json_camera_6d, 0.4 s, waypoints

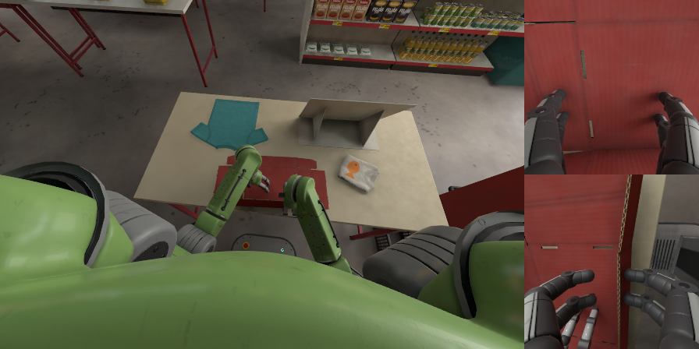R 115 110 755, 1 26 96, -6 96 -26, 37, tips 18 -29 131, 18 24 131, -18 24 131, -18 -29 131. L -48 52 812, 0 42 91, 99 10 -4, 126, tips 18 74 146, 18 -74 147, -18 -74 147, -18 75 146. Base. Camera 772, 0 -42 -91
{"right": {"position": [0.115, 0.110, 0.755], "rotation": [0.998, 0.054, -0.024, -0.058, 0.963, -0.262], "gripper": 0.037, "thumb": [0.018, -0.029, 0.131], "index": [0.018, 0.024, 0.131], "middle": [-0.018, 0.024, 0.131], "ring": [-0.018, -0.029, 0.131]}, "left": {"position": [-0.048, 0.052, 0.812], "rotation": [0.106, -0.903, 0.417, 0.994, 0.097, -0.043], "gripper": 0.126, "thumb": [0.018, 0.074, 0.146], "index": [0.018, -0.074, 0.147], "middle": [-0.018, -0.074, 0.147], "ring": [-0.018, 0.075, 0.146]}, "base": [0.000, 0.000, 0.000]}

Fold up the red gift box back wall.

{"right": {"position": [0.114, 0.127, 0.750], "rotation": [0.998, 0.055, -0.023, -0.059, 0.970, -0.238], "gripper": 0.042, "thumb": [0.018, -0.029, 0.131], "index": [0.018, 0.029, 0.131], "middle": [-0.018, 0.028, 0.130], "ring": [-0.018, -0.029, 0.131]}, "left": {"position": [-0.049, 0.060, 0.821], "rotation": [0.115, -0.899, 0.422, 0.993, 0.105, -0.048], "gripper": 0.117, "thumb": [0.018, 0.074, 0.146], "index": [0.018, -0.071, 0.148], "middle": [-0.018, -0.065, 0.150], "ring": [-0.018, 0.067, 0.149]}, "base": [0.000, 0.000, 0.000]}
